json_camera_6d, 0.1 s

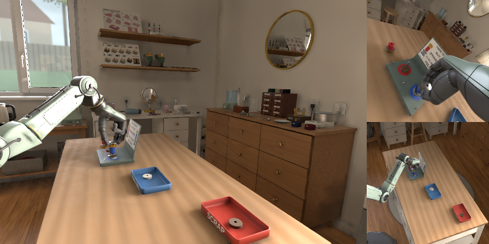R -302 80 924, -2 98 18, 58 -13 80, 27, tips 19 33 148, 32 79 150, 8 79 149, -14 51 68. Base. Camera 345, 2 -98 -18
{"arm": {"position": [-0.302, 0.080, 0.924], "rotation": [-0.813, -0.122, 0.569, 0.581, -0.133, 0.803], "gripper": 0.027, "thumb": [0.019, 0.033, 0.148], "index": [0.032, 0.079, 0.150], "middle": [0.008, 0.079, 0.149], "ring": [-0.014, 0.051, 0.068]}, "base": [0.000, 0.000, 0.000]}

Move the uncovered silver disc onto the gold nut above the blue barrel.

{"arm": {"position": [-0.302, 0.083, 0.924], "rotation": [-0.813, -0.120, 0.570, 0.582, -0.130, 0.803], "gripper": 0.011, "thumb": [0.022, 0.056, 0.141], "index": [0.030, 0.067, 0.147], "middle": [0.008, 0.068, 0.145], "ring": [-0.014, 0.051, 0.068]}, "base": [0.000, 0.000, 0.000]}
